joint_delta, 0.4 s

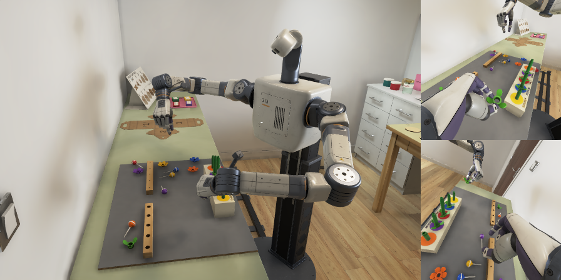R joints 29 83 -16 114 111 -73 -16, 430 -330 276, -14 14 -98, 70 71 0, 17, tips 15 24 125, 15 70 125, 6 43 74, -10 40 66, -21 39 60. L joints 70 39 -73 85 122 -71 -22, 500 75 186, -54 -24 -81, -36 93 -4, 5, tips 16 -32 124, 16 -59 125, 7 -45 64, -10 -43 57, -22 -41 52. Torso joints 713. Base. Camera 1101 789 806, -57 -71 -41, -78 62 1

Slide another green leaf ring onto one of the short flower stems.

R501499500500499500500501t500500500i500500500m500500500r500500500l500500499 L506434468566499477496495t501495499i501504499m500501502r500501502l501500502
